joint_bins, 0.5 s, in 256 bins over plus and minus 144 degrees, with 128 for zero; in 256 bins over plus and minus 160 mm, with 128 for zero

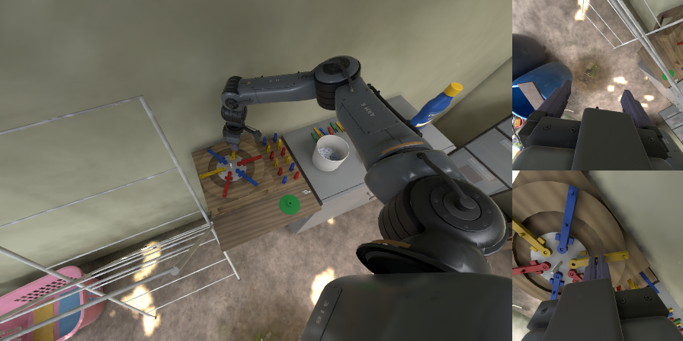R joints 82 51 -104 73 -63 1 87, 555 -403 135, 9 4 -100, 44 -90 0, 5. L joints 167 46 -126 128 -82 53 159, 320 250 554, 0 0 -100, 0 -100 0, 94. Torso joints 530. Base. Head -55 62. Camera 197 -53 837, 27 -39 -88, -82 -58 0

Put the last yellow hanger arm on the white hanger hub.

127 127 128 127 129 128 128 0 128 128 128 128 128 128 128 255 128 128 128 128 128 128
